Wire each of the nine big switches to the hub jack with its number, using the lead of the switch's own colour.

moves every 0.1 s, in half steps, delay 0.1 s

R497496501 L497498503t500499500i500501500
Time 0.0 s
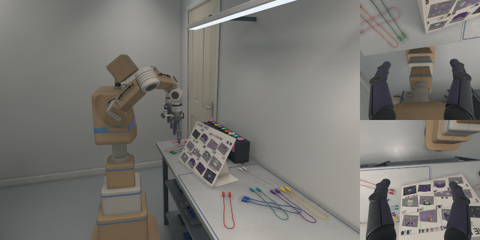C515 R491607567500600500482500598126t500426646i500574647e457525526 L479610645500600500518500402126t500575646i500426647e447529689

L496498513t500488500i500512500
L495498528
R497498503 L494496553500490500500t500489500i500511500e496486545
L491496575500476500500t500493500i500511500e494484565
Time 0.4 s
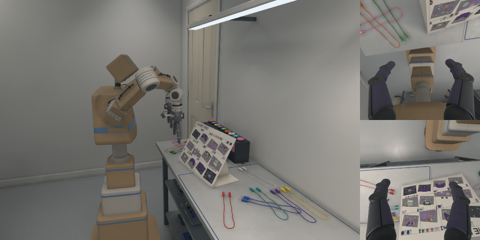C515 R491607567500600500482500598126t500426646i500574647e457525526 L478611649500600500519500402110t500563646i500437647e447529692

L491496589500458500500t500494500i500511500
L491496596500438500500t500495500i500511500e490496583
L491496596500426500500t500494500i500511500e483492579
L490496591500418500500t500493500i500511500e481496572
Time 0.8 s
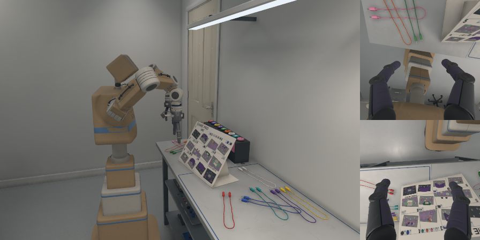C515 R491608568500600500482500598126t500426646i500574647e457525526 L477610669500600500554499416089t500556646i500450647e445526710

L490496585500414500500t500492500i500511500e479496560
L492496579502414501500t500492500i500511500e479500554
L491496575499412502500t500492500i500512500e482506551
L492496573499410502500t500492500i500512500e477500547
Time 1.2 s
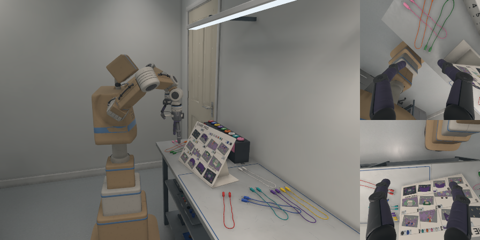C515 R491608568500600500482500598126t500426646i500574647e457525526 L475610687500600500594500465066t500546647i500463647e440525725

L492496571500408500500t500493500i500512500e476500543
L493496569500410500500t500489500i500513500e478506541
L493498569500408500500t500488500i500511500e474502536
L492496567500410500500t500487499i500506499e473500531
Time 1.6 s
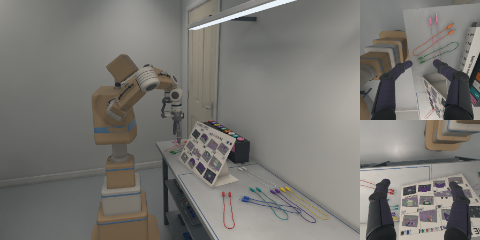C515 R491607568500600500482500598126t500426646i500574647e457525526 L474609702500600499594500534041t500535647i500477647e434526737

L492496565500410500500t500487499i500504499e477506533
L494496565500408500500t500495499i500508498
L494496565500410500500t500484494i500527488e479506527
L493496567502408501500t500496500i500500501e476502522
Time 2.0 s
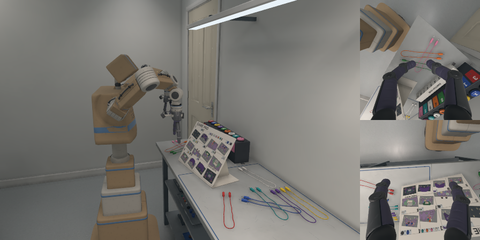C515 R491607568500600500482500598126t500426646i500574647e457525526 L473609717501600499550501587019t500522645i500486646e427527745

L492496567503410499500i500492503e480508523
L493496569501408498500e481512526
L492498571500410500500t500501501e479504519
L492498571500412500500e484502512
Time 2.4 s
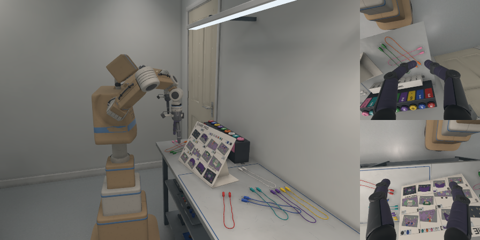C515 R491607568500600500482500598126t500426646i500574647e457525526 L472609734502600500476501597017t500518646i500484647e420529752

L493494575503410499500e485508514
L492494577503412499500e491512516
L491496581502416501500e493514515
L492496586502422501500e499514510
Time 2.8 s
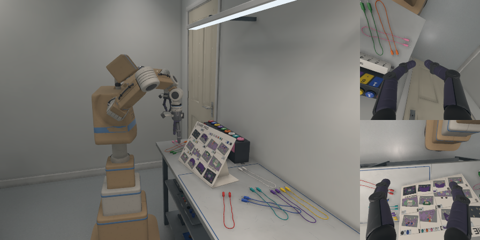C515 R491607568500600500482500598126t500426646i500574647e457525526 L471608749502600501425501566018t500518646i500483647e417530755

L492496586502432501500e502514507
L492496579502444501500e506510502
L493496563503460499500
L495496542503476499500
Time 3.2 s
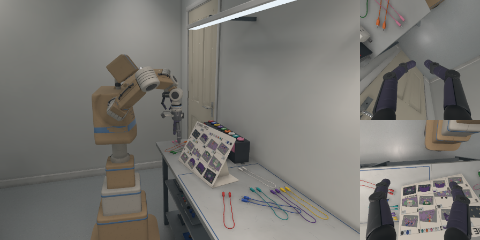C515 R491607568500600500482500598126t500426646i500574647e457525526 L469608767500600501403500524018t500518646i500483647e416533757

L496496520
L498496506502498501500
hold
hold
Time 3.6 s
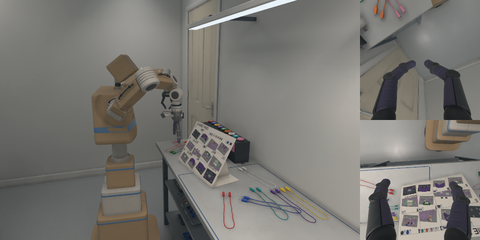C515 R491607568500600500482500598126t500426646i500574647e457525526 L469608772500600502401500516018t500518646i500483647e417534757

hold
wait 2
L495496494
hold
L497496497
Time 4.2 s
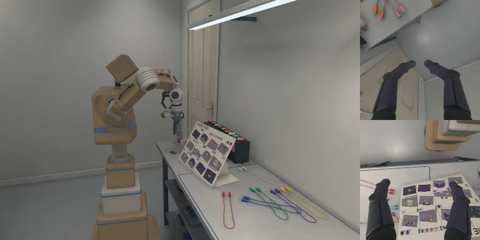C515 R491607568500600500482500598126t500426646i500574647e457525526 L469608772500600502401500517018t500518646i500483647e417534757

hold
hold
B500499499
B503493493
B507482484
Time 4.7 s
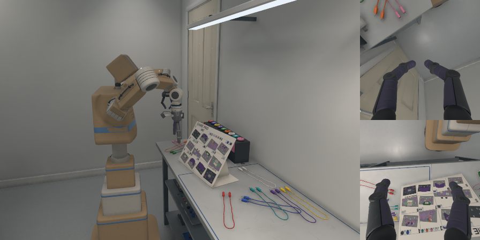C515 R491607568500600500482500598126t500426646i500574647e457525526 L469608771500600502401500517018t500518646i500483647e417534757

L501494492500500500500 B512471473
B515461464
L500496494 B518452457
B520446451
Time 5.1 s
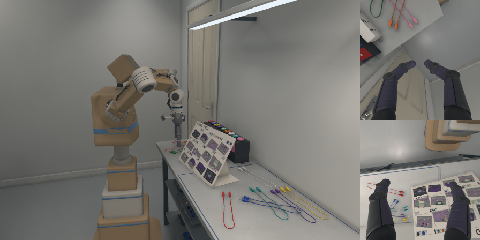C515 R492607549500600500490500599126t500426646i500574647e455525510 L486608754500600502403500524018t500518646i500483647e433533744

B521442447
B521442447
B520444449
B519448452
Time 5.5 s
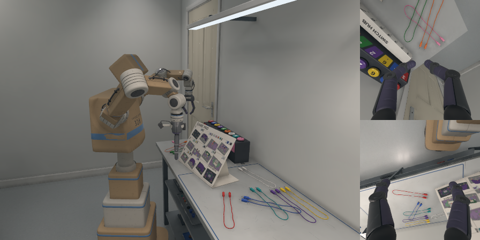C515 R491608512500600500505500600126t500426646i500574647e448525479 L517608715500600502408500539018t500518646i500483647e463534714

B517456458
B514465467
B509475478
B505487488
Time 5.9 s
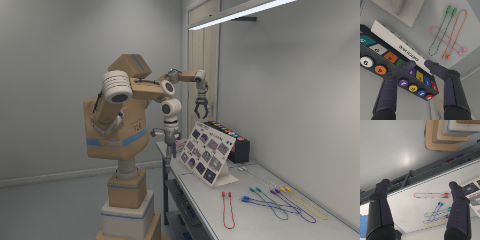C515 R486608481500600501518499598126t500426646i500574647e439525455 L537608679501600502414499551018t500518646i500483647e483534686

B503495494
B508492490
B515484482
B523476473
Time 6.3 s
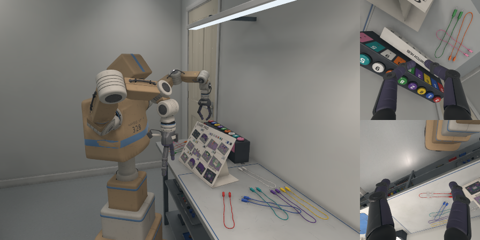C515 R483607475500600499522501598126t500426646i500574647e436525446 L543608670501600501416500554018t500518646i500483647e492534674

B529469465
B534463458
B537460454
B540457450
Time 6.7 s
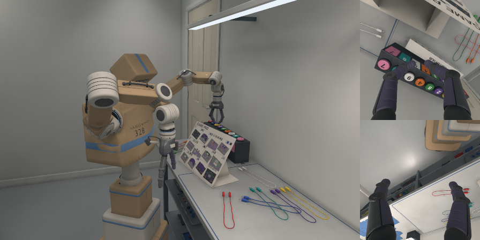C515 R483608452500600500531500595126t500426646i500574647e433525432 L561608642501600502421500562018t500518646i500483647e508533654

B540456450
B538458452
B535462456
B531466461
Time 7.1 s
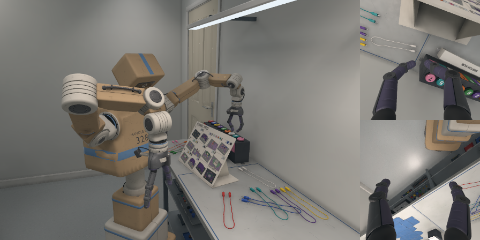C515 R476608418500600500547500588126t500426646i500574647e422525404 L584608592501600502433499574018t500518646i500483647e536534610

B526471467
B519480476
B512487484
hold
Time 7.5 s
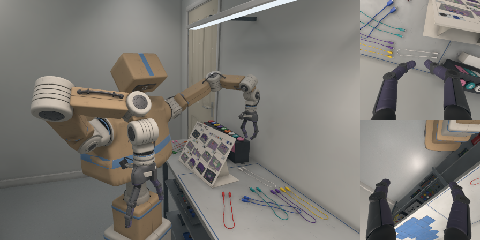C515 R469608401500600501554500584126t500426646i500574647e416525394 L592608565502600502439499580018t500518646i500483647e545533592

hold
hold
hold
hold
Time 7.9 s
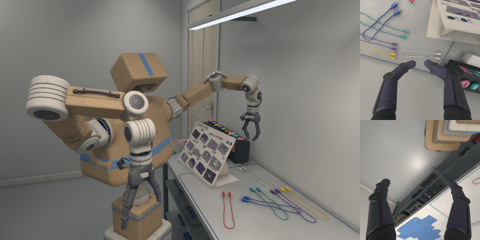C515 R468607401500600500555500584126t500426646i500574647e415525393 L593608563502600501440500580018t500518646i500483647e546534589

hold
hold
hold
L497508510500498500500
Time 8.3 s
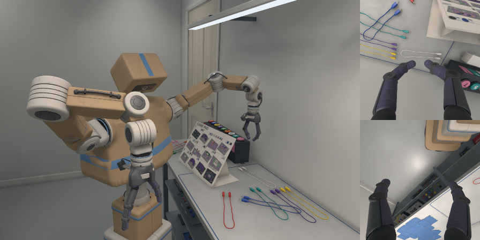C515 R468607400500600500555500584126t500426646i500574647e415525393 L593608562502600501440500580018t500518646i500483647e546534588

L496522518500492500500
L497540530497480503500
L499554542494464505500
L499562550492448506500
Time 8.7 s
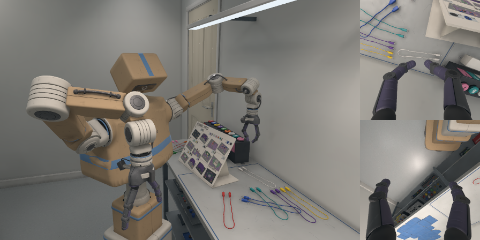C515 R468607400500600500555500584126t500426646i500574647e415525393 L593613566500600501434500575018t500518646i500483647e546537592

L496564551492436506500
L496566551492426504500
L497562549496424501500
L496562547500424500500e491538535
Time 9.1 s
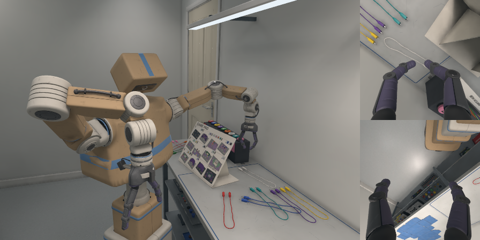C515 R468607400500600500555500584126t500426646i500574647e415525393 L593628577497600494407500537018t500518646i500483647e546548602

L496562545503424499500e490536531
L496566547507426498500e495544523
L497566549508432501500e500546513
L498560546508444502500e506542502
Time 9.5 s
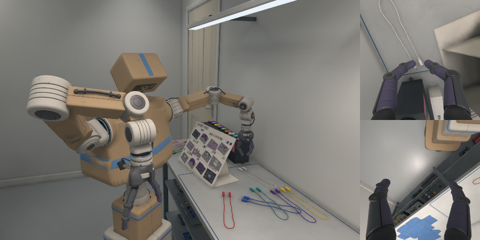C515 R468607400500600500555500584126t500426646i500574647e415525393 L593643587501600495402500481018t500518646i500483647e544557609

L496554539506460502500
L496540526504478499500
L497522516503490499500
L498508508
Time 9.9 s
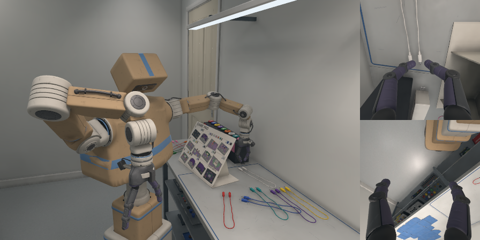C515 R469607400500600500555500584126t500426646i500574647e415525393 L593655596500600500413500452018t500518646i500483647e545565610

hold
hold
L496496499
hold
L496502501
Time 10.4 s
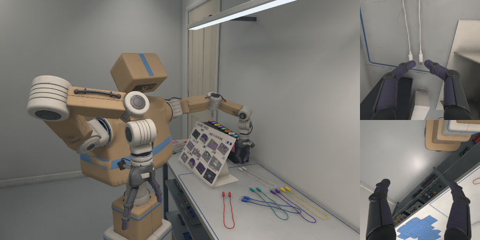C515 R468607400500600500555500584126t500426646i500574647e415525393 L593657597500600500413500450018t500518646i500483647e545565610

L495514503
L492526504
L490534505e502524501
L489538507e500532500
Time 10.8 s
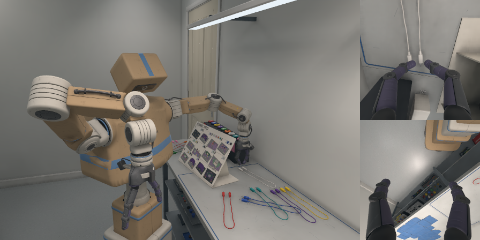C515 R468607400500600500555500584126t500426646i500574647e415525393 L592662598500600500413500450018t500518646i500483647e545567610

L494538505
L496530501498498499500
L496520499
L496510499
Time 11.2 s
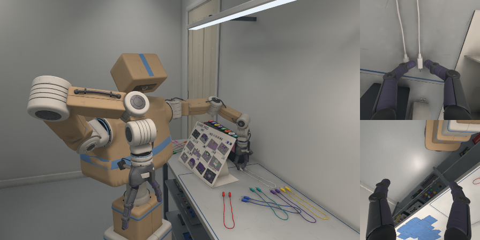C515 R468607400500600500555500584126t500426646i500574647e415525393 L591670599499600500414500449018t500518646i500483647e545572609

L498504499
L497502501
hold
hold
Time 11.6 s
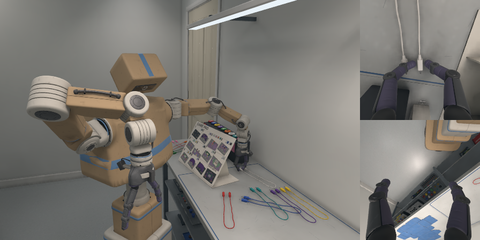C515 R468607400500600500555500584126t500426646i500574647e415525393 L591671599500600500414500449017t500517646i500484646e546573609

Lt500496500i500504500
hold
Lt500496500i500504500
Lt500496500i500504500
Lt500498500i500501500
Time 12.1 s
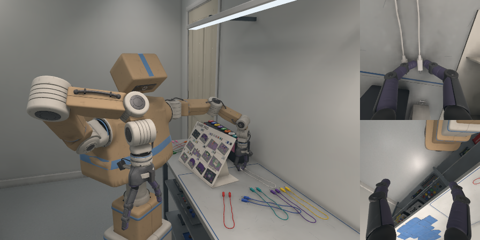C515 R468607400500600500555500584126t500426646i500574647e415525393 L591671598500600500414500449011t500514646i500487646e546573609

Lt500486494i500521490
Lt500472483i500540473
Lt500466476i500547461
Lt500467478i500544464
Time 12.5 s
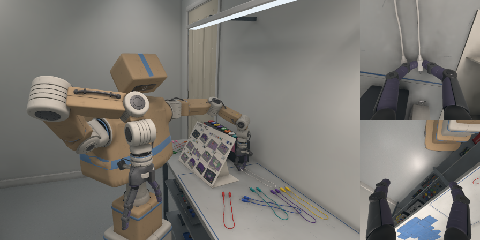C515 R468607400500600500555500584126t500426646i500574647e415525393 L591671598500600499414499450005t500511645i500490645e546573609

Lt500468479i500544465
L497498501501500498500
hold
hold
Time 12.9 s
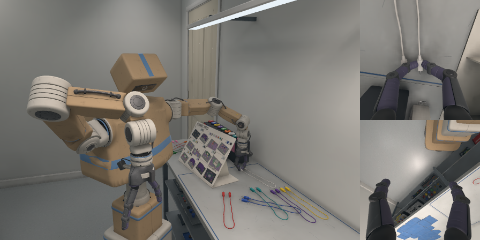C515 R468607400500600500555500584126t500426646i500574647e415525393 L591672598500600500414500450004t500510644i500490645e546573609

L494480505500504500500
L489460509500510500500
L481436515500520500500
L473418525503532497500
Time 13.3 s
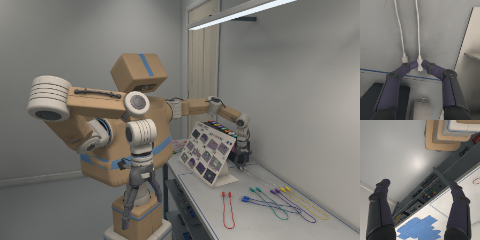C515 R469607400500600500555500584126t500426646i500574647e415525393 L590666600500600500411500455004t500510644i500490645e542570614

L468426536505548485500
L462440547507566473500
L461458551505574466500
L460470552499576464500e374530573
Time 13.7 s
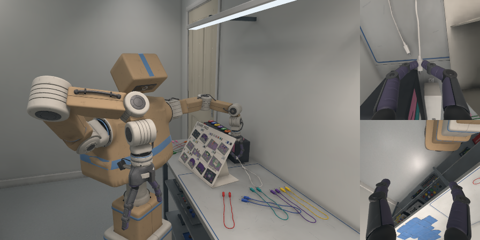C515 R468607400500600500555500584126t500426646i500574647e415525393 L585653607512599501402512486004t500510644i500490645e529570627

L462474553494580467500e377516556
L464476554492584472500
L467484552488588477500
L467488552487592481500
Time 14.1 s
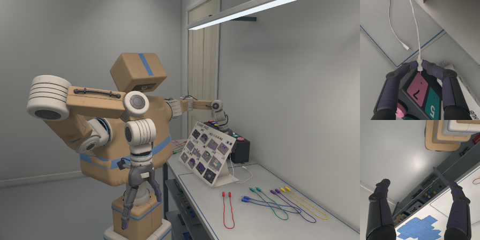C515 R468607400500600500555500584126t500426646i500574647e415525393 L577647618531593483416536542004t500510644i500490645e503575639

L463492551485588487500
L459496550482584490500
L451506543479564493500
L442516538482538496500
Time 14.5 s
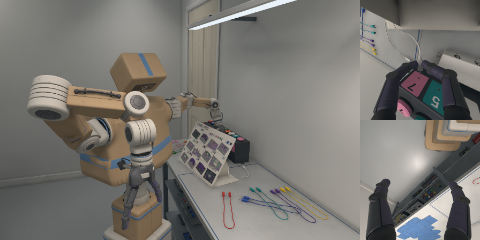C515 R468607400500600500555500584126t500426646i500574647e416525393 L569646629520586454462550578004t500510644i500490645e508568638

L440526531488512498500
L443538522494496500500
L457544511501488498500t500469480
L474546502505486497500
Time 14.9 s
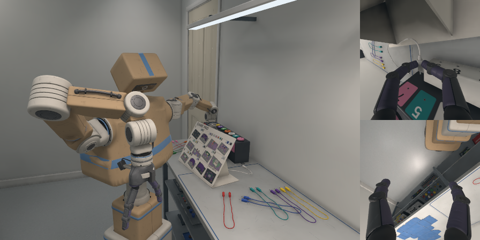C515 R468607400500600500555500584126t500426646i500574647e415525393 L557653636514581443474559577004t500510644i500490645e511569637

L485550500511492499500
L492550504515500500500
L496538507513508500500
L499522508510514501500
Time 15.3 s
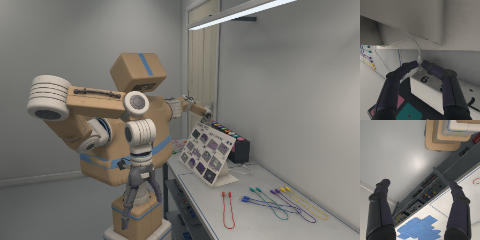C515 R468607400500600500555500584126t500426646i500574647e416525393 L553664637518584449471554579004t500510644i500490645e504574639

L500508506
L497500501502504501500
hold
hold
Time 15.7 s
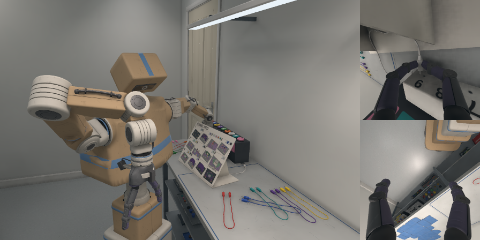C515 R468607400500600500555500584126t500426646i500574647e415525393 L553668638514586452476550583004t500510644i500490645e508575638

hold
hold
L489498507501498498500
L483498514
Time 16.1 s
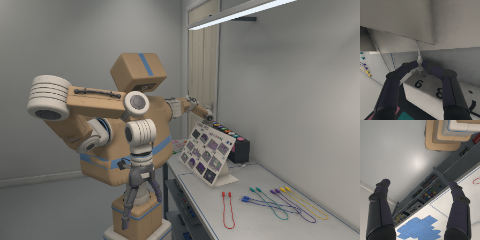C515 R468607400500600500555500584126t500426646i500574647e416525393 L553668638514587452476550583004t500510644i500490645e508575638

L488496511
hold
hold
hold
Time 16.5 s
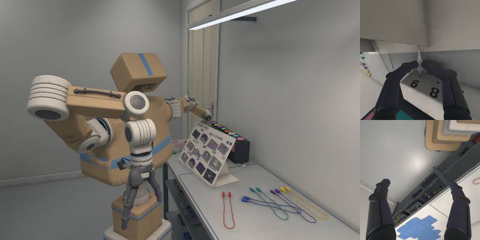C515 R468607400500600500555500584126t500426646i500574647e416525393 L551668640515587452476550583004t500510644i500490645e507575638

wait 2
L498498499
L502498501
L506496502
L508496502
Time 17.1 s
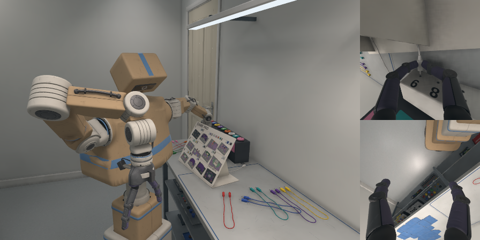C515 R468607400500600500555500584126t500426646i500574647e416525393 L552668640515586452476550583004t500510644i500490645e507575638

L508496502
L510496503
L508496501
L510496503
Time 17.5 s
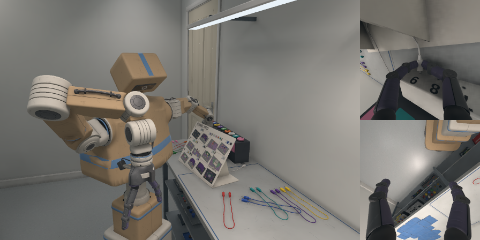C515 R468607400500600500555500584126t500426646i500574647e416525393 L554668641514587452476550583004t500510644i500490645e510575637

L511496504
L512496502
L514496502
L516498503
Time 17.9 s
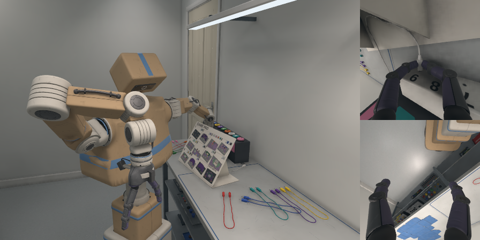C515 R468607400500600500555500584126t500426646i500574647e416525393 L555668641514587452475550583004t500510644i500490645e512576636

L520498504
L523498505
L522498505
L522498505
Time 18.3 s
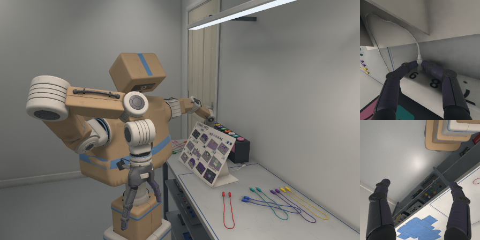C515 R468607400500600500555500584126t500426646i500574647e416525393 L557668642514586452475550583004t500510644i500490645e515576635

hold
hold
L503500499501500498500
hold
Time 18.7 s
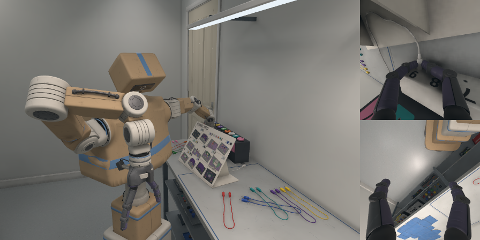C515 R468607400500600500555500584126t500426646i500574647e416525393 L557668642514587452475550583004t500510644i500490645e515576634

L504500499500500500500
L506500500
hold
hold
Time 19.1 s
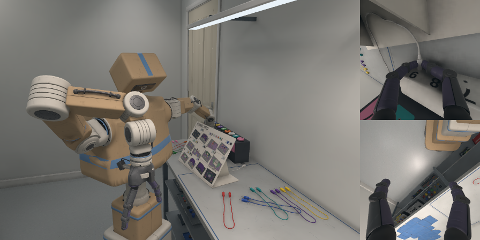C515 R468607400500600500555500584126t500426646i500574647e416525393 L557668642513587452475550583004t500510644i500490645e515575635

L503498497501500496500t500483491i500526486
L501496498t500501500i500501500
L497486503500500500500t500502500i500498500
L494472506502500501500t500502500i500497500
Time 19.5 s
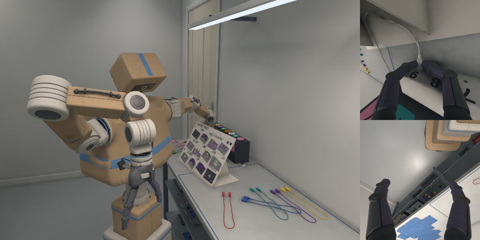C515 R468607400500600500555500584126t500426646i500574647e416525393 L557667642514587452476550583007t500512645i500489646e513575636

L494460498505502504500
L499456485506502506500t500502501i500497501
L508466469508502509500t500503501i500497501
L513482458509502511500t500503501i500497501
